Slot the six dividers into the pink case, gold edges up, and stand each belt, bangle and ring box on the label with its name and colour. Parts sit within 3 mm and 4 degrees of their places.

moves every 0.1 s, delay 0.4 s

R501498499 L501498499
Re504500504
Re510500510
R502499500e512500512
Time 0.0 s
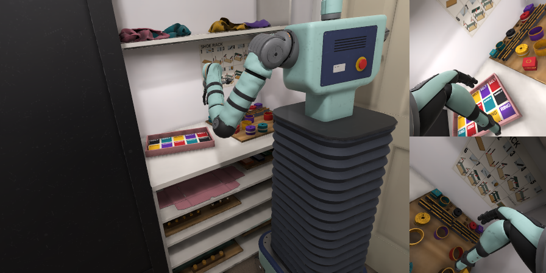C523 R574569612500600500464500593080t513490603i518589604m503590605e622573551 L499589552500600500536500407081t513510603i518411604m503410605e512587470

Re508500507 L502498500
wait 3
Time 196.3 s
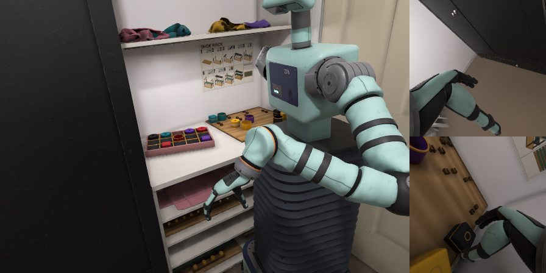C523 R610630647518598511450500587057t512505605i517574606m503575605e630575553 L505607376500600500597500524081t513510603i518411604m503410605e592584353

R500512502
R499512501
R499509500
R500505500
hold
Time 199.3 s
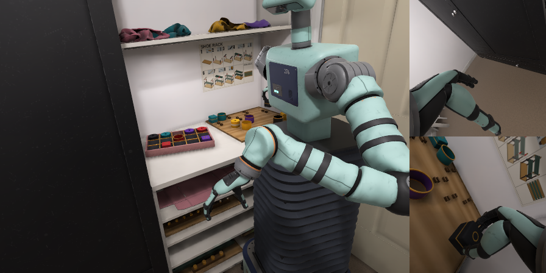C523 R589617644516598513438500579040t513511604i518564605m503564605e626579556 L504607376500600500597500524081t513510603i518411604m503410605e592584353

R450499487500490500500
R450499486500490501500
R450499485500490501500e480510516
R450498483500490500500e479511515
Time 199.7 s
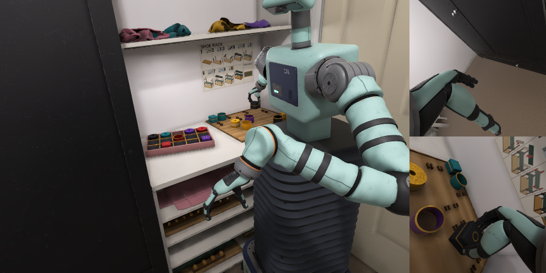C523 R565617640514598515427500568040t513511604i518564605m503564605e621582563 L504607376500600500597500524081t513510603i518411604m503410605e592584353

R451498481500490500500e479507517
R452498479500490500500e481503518
R454499478500489501500
R454499476499489501500
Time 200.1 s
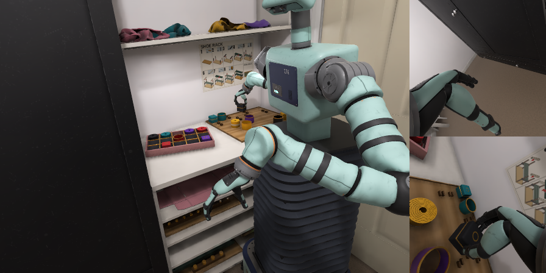C523 R543617633512598518417500556040t513511604i518564605m503564605e612587570 L504607376500600500597500524081t513510603i518411604m503410605e592584353

R455498473499490500500
R457498471500490500500
R459498469500489501500e471510507
R460498467500489501500
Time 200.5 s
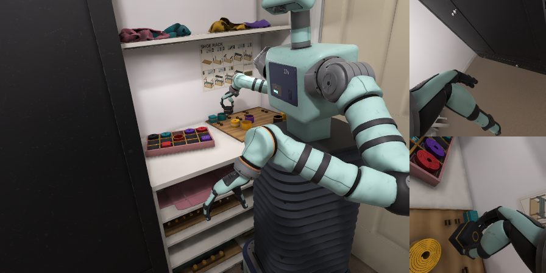C523 R521617624509598519409500542040t513511604i518564605m503564605e602589578 L504607376500600500597500524081t513510603i518411604m503410605e592584353

R462498464500490501500
R465498462500490500500
R468498460499490500500
R469498458499490501500e470510498
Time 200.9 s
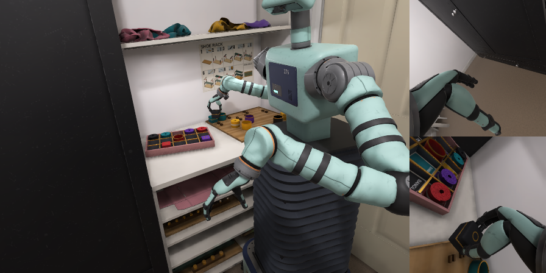C523 R501617610506598520404500527040t513511604i518564605m503564605e589592582 L504607376500600500597500524081t513510603i518411604m503410605e592584353

R470498458500490501500e469511495
R471498458500491500500
R471498458499491500500
R470500458499490500500
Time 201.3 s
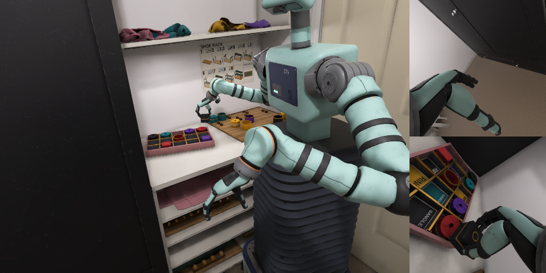C523 R486617592503598521401500512040t513511604i518564605m503564605e575596583 L504607376500600500597500524081t513510603i518411604m503410605e592584353

R470501458499491501500
R470503460499492501500
R470506462500492500500
R474509469500494500500
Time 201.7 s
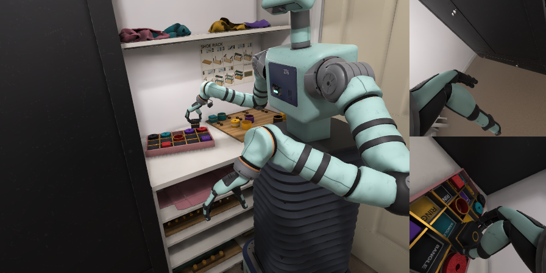C523 R472617573500598521400500498040t513511604i518564605m503564605e560599580 L504607376500600500597500524081t513510603i518411604m503410605e592584353

R480510480499497501500
R489507489499498501500
R497502496
hold
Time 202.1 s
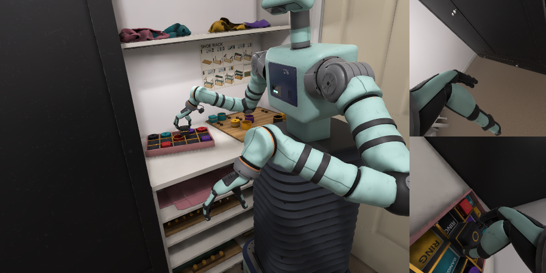C523 R458620556497598522401501485040t513511604i518564605m503564605e545602573 L504607376500600500597500524081t513510603i518411604m503410605e592584353

R501499501
hold
R501502501501500500500
R502509501502499501500
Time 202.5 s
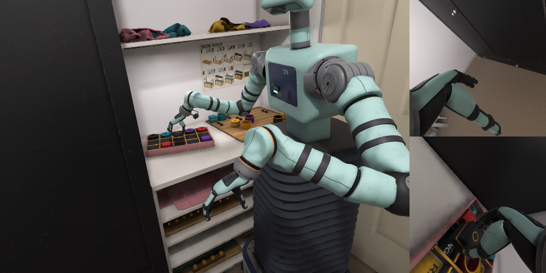C523 R453623551496598521401500483040t513511604i518564605m503564605e543602572 L504607376500600500597500524081t513510603i518411604m503410605e592584353

R502516500502499501500
R502520500
R501519500
R501514500
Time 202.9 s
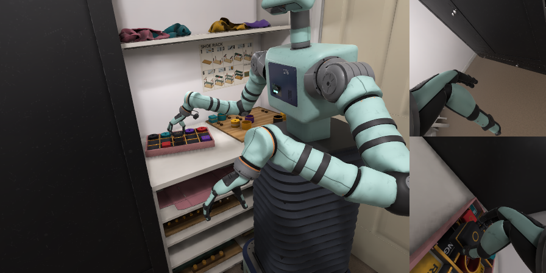C523 R454624551496598522402500483040t513511604i518564605m503564605e544603572 L504607376500600500597500524081t513510603i518411604m503410605e592584353

R501508500
hold
hold
hold
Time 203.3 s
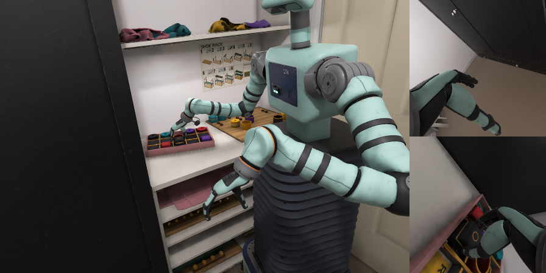C523 R454633551495597523402500482040t513511604i518564605m503564605e546604571 L504607376500600500597500524081t513510603i518411604m503410605e592584353

hold
hold
R502498501
hold
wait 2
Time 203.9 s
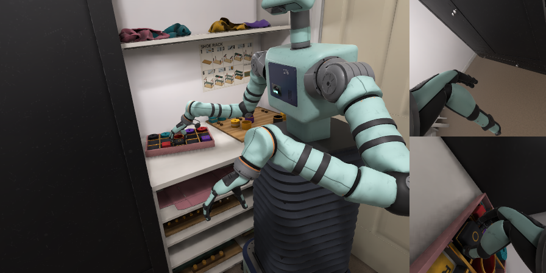C523 R454634551495597523402500482040t513511604i518564605m503564605e547604570 L504607376500600500597500524081t513510603i518411604m503410605e592584353

R500499500t500510499i499493499m501496499
R500500499t500501500i500499500m500499500
Rt500499500i500501500m500501500
Rt500499500i500502500m500502500
Rt500499500i500503500m500503500
R501497500t500498500i500503500m500503500
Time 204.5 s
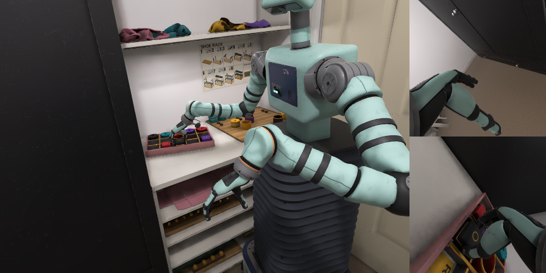C523 R454634551495597523402500482041t513510604i518564605m503565605e547604570 L504607376500600500597500524081t513510603i518411604m503410605e592584353

R501490501t500493500i500508500m500508500
R503482503500502500500t500495500
R510478512500508500500t500497500
R517479521499513500500
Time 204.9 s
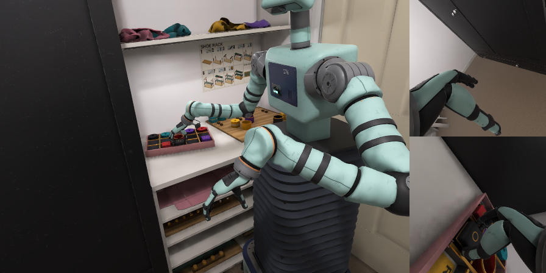C523 R454634551495597523402500482047t512508605i518567605m503568605e547604570 L504607376500600500597500524081t513510603i518411604m503410605e592584353

R522485526499516500500
R524492529499518500500
R524497530499519500500
R524499529499519500500
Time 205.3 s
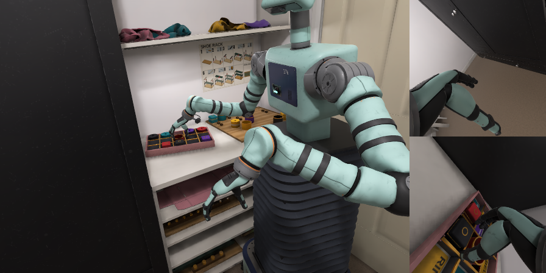C523 R458626556498597523400499493058t512504605i518574605m503574605e549604571 L504607376500600500597500524081t513510603i518411604m503410605e592584353

R524499529499519500500
R524499529499518500500
R525499528499518500500
R525499528499519500500
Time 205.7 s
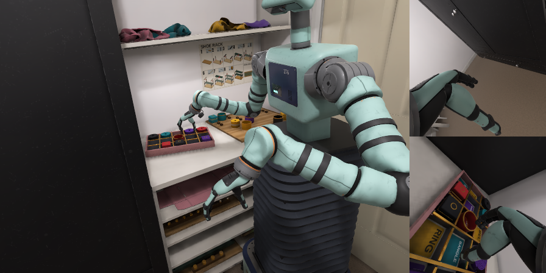C523 R468624569503598520402499521058t512504605i518574605m503574605e558606571 L504607376500600500597500524081t513510603i518411604m503410605e592584353

R525499527499519500500
R525499526500518500500
R525499525500518501500
R526500525499518501500
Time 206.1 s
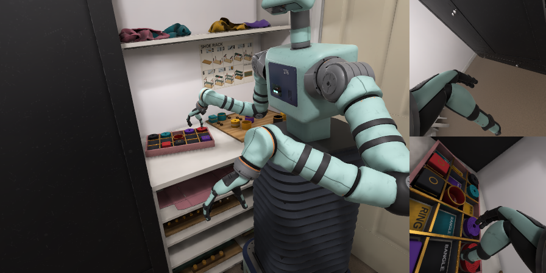C523 R479624582508598516412500548058t512504605i518574605m503574605e565607568 L504607376500600500597500524081t513510603i518411604m503410605e592584353

R527499525499518500500
R527498524500518500500
R527499522500518501500
R527499522500519501500
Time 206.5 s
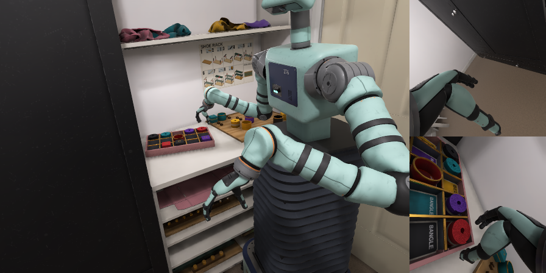C523 R490625593511599512429500570058t512504605i518574605m503574605e571609565 L504607376500600500597500524081t513510603i518411604m503410605e592584353

R528499521500519501500
R528499520500518501500e505501495
R529499520500518501500e505501496
R530499519500518501500e502502494
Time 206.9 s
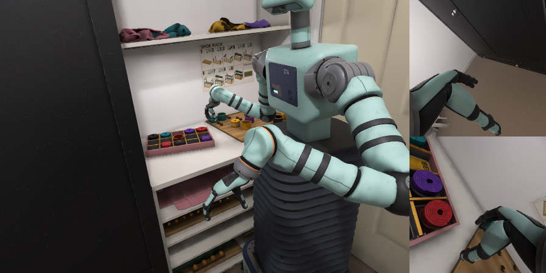C523 R502624604512599507452500588058t512504605i518574605m503574605e573610561 L504607376500600500597500524081t513510603i518411604m503410605e592584353

R529498518500518501500e501502493
R529498516500518501500e500501494
R531499515500518501500e500502494
R531499515500518501500e499502495
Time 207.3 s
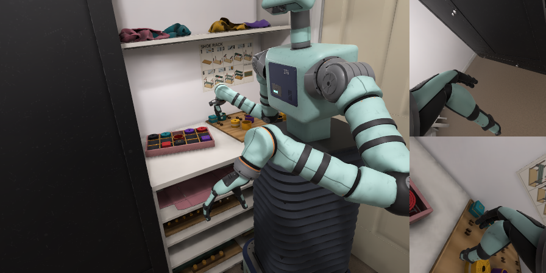C523 R515625613512599503479500598058t512504605i518574605m503574605e576611558 L504607376500600500597500524081t513510603i518411604m503410605e592584353

R531499513500519501500e499502495
R532499512500519500500
R533499511501518500500
R533499510501518501500
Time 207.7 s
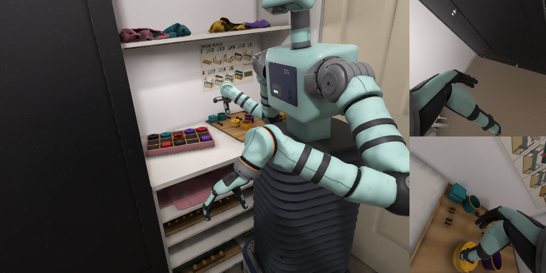C523 R528624620510600499507500600058t512504605i518574605m503574605e576612555 L504607376500600500597500524081t513510603i518411604m503410605e592584353

R534499508501518501500
R535498507501518501500e501500498
R535499505501518501500e502500498
R536499503500518500500e500501497
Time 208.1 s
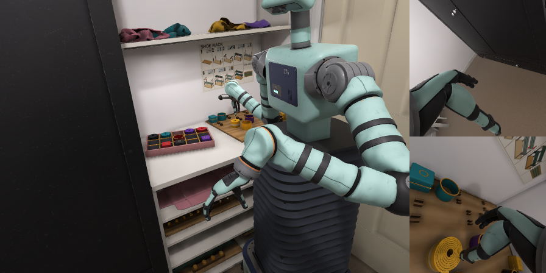C523 R543625625507600497535500594058t512504605i518574605m503574605e575613553 L504607376500600500597500524081t513510603i518411604m503410605e592584353

R537499502500518500500e500501497
R537499501501519500500e501500497
R537499500501519500500
R538499500501518501500
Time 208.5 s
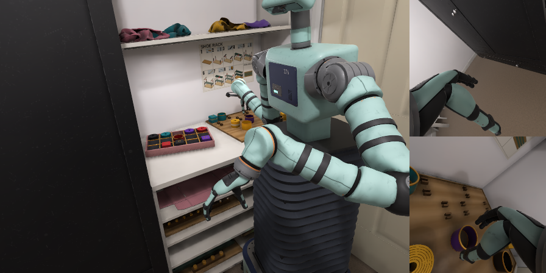C523 R558625627505600496560500580058t512504605i518574605m503574605e576613551 L504607376500600500597500524081t513510603i518411604m503410605e592584353

R538499500501518500500
R538499500501518500500
R537499500502518500500e505498505
R538499500502518500500e507498506
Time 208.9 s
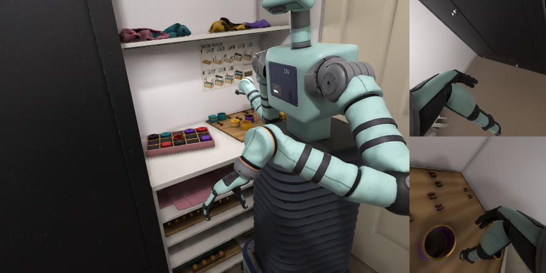C523 R575625627502600496580501560058t512504605i518574605m503574605e576613551 L504607376500600500597500524081t513510603i518411604m503410605e592584353

R540501501501518500500e507497508
R541502502501518500500e508495510
R542504503501518499500e512494510
R542507503501516499500e516493509
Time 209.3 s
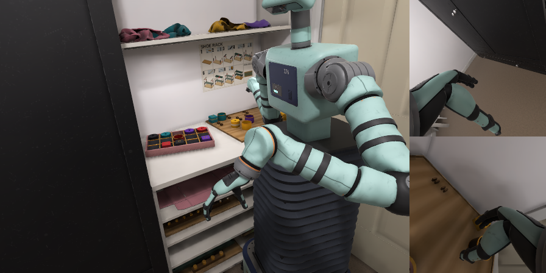C523 R592625627500600498594501535058t512504605i518574605m503574605e577613553 L504607376500600500597500524081t513510603i518411604m503410605e592584353

R533507505501511500500e516493507
R523507505501506500500
R512504502
hold
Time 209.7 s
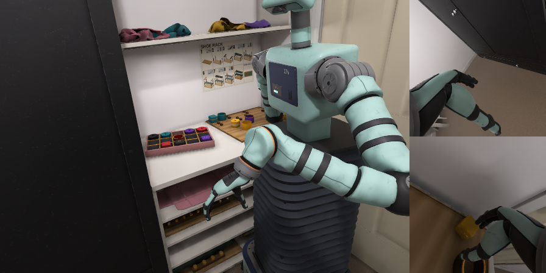C523 R611627629499600499600501509058t512504605i518574605m503574605e582610557 L504607376500600500597500524081t513510603i518411604m503410605e592584353

R499499500
hold
hold
hold
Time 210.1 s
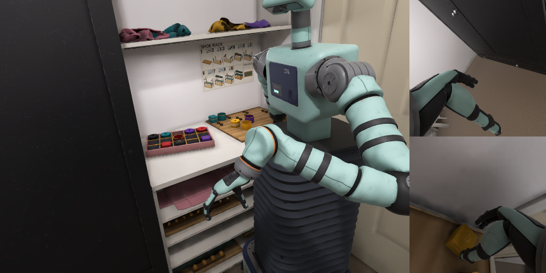C523 R617630630499600500600501503058t512504605i518574605m503574605e586608558 L505607376500600500597500524081t513510603i518411604m503410605e592584353

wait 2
R499499500
hold
R500499500
hold
R501503501
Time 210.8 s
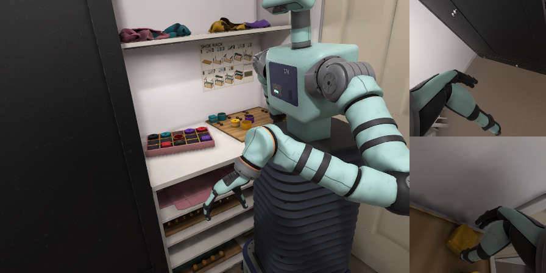C523 R617630630499600500600501503058t512504605i518574605m503574605e586608558 L504607376500600500597500524081t513510603i518411604m503410605e592584353

R501509502499501499500
R501511502
R501509501
R501506500
R500502500
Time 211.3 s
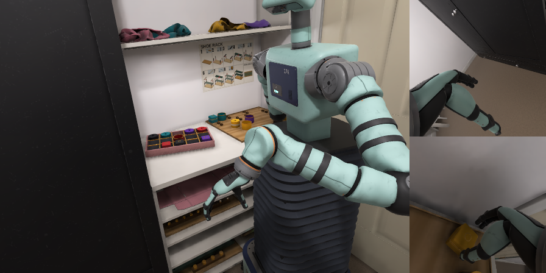C523 R617631630500600500600500503058t512504605i518574605m503574605e586608558 L504607376500600500597500524081t513510603i518411604m503410605e592584353

hold
hold
R499499500t500506500i500494500m500494500
Rt500511500i500488500m500489500
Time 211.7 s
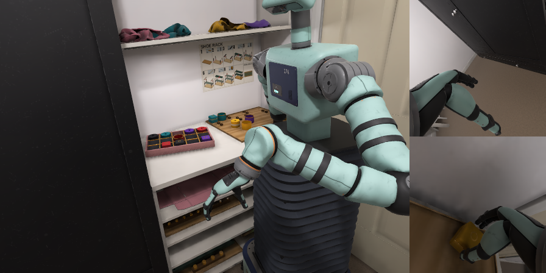C523 R617635631500600499600500503058t512504605i518574605m503574605e587608558 L504607376500600500597500524081t513510603i518411604m503410605e592584353

Rt500512500i500488500m500488500
R500499500t500510500i500495500m500495500
Rt500502500m500500499
Rt501510499i500494499m500498499
Rt501517497i499489498m500494498
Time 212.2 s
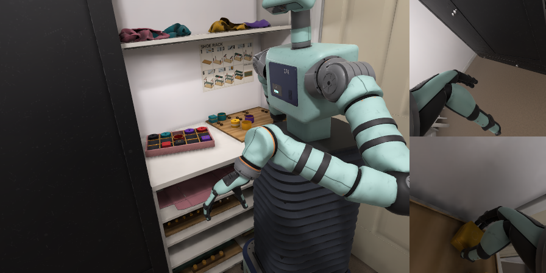C523 R617635631500600500600500503045t512510605i518567605m503567605e587608557 L504607376500600500597500524081t513510603i518411604m503410605e592584353

R500498500t501519497i499487498m500493499
R500490500t501520496i499486497m500492498
R500481500
R499470500
R494462500500498500500e490498512
R478467500500494500500e484501509
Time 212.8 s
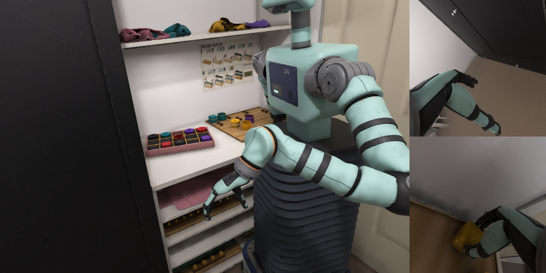C523 R617635631500600499600500503041t512512605i517565605m503566605e586608558 L504607376500600500597500524081t513510603i518411604m503410605e592584353

R462476501500490500500
R452487501500487500500
R449494501500486500500
R449498500500486500500e480505492
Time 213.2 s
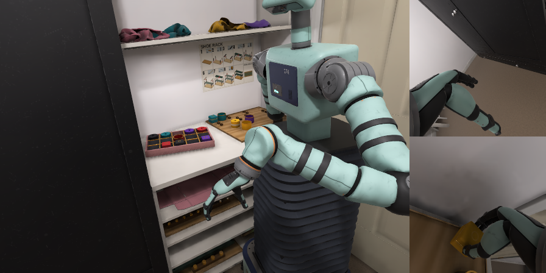C523 R614621631500600500600500505041t512512605i517565605m503565605e581608562 L504607376500600500597500524081t513510603i518411604m503410605e592584353

R449499499500485500500e482505492
R450499497499485501500e481504492
R449499496499485501500e481504492
R449499495500485501500e483503492
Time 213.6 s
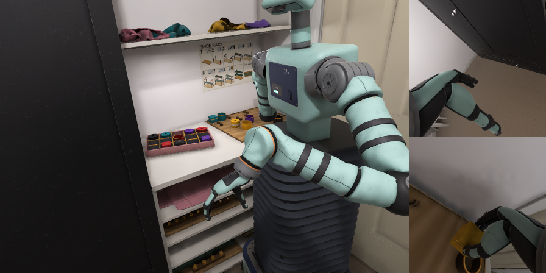C523 R593617631501600501597499525041t512512605i517565605m503565605e570611560 L504607376500600500597500524081t513510603i518411604m503410605e592584353

R450499493500485501500e484503491
R450499491500485500500e485502491
R451499489500485500500e486502491
R452499487499484501500e486502491
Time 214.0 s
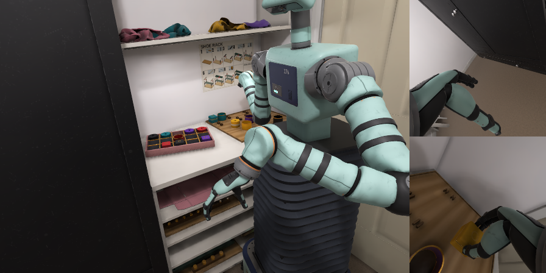C523 R570616629501600500588499547041t512512605i517565605m503565605e562613556 L504607376500600500597500524081t513510603i518411604m503410605e592584353

R452499485499484501500e487501490
R453499482500484501500e489501489
R454499479500484501500e490502489
R456499476500484501500e490502488
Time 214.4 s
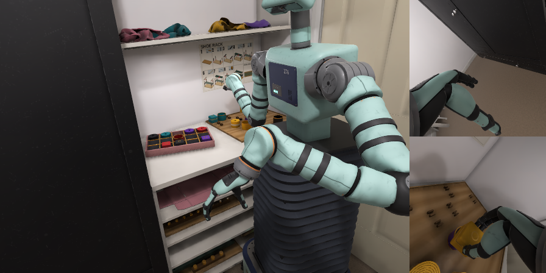C523 R547616625501600501575499566041t512512605i517565605m503565605e555614552 L504607376500600500597500524081t513510603i518411604m503410605e592584353

R458499474499484501500e491501487
R460499470499484500500e492501486
R463499467500484500500e494501485
R466500464499485501500e495502483
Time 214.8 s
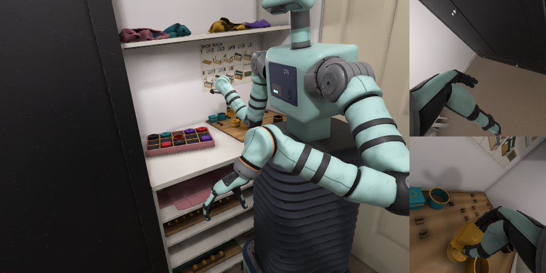C523 R526616616500600501556499583041t512512605i517565605m503565605e551614547 L504607376500600500597500524081t513510603i518411604m503410605e592584353

R468499462499485501500
R470499459499485501500
R471499458499486500500
R472499459500486500500e497500485
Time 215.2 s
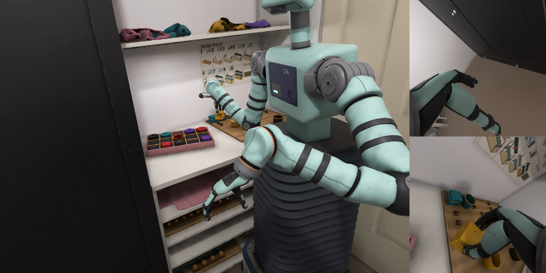C523 R508616601501600501534499594041t512512605i517565605m503565605e548615540 L504607376500600500597500524081t513510603i518411604m503410605e592584353

R472500459500486501500e498499488
R471502459499487501500e495499488
R470504460499487500500e493498490
R470506463499488500500e492498493
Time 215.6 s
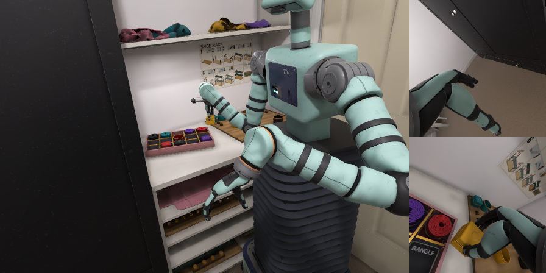C523 R494616583500600501512499599041t512512605i517565605m503565605e546615532 L504607376500600500597500524081t513510603i518411604m503410605e592584353

R472509467499490500500e492498495
R477510476499494500500e493498498
R485510487499497501500e495498501
R493506495
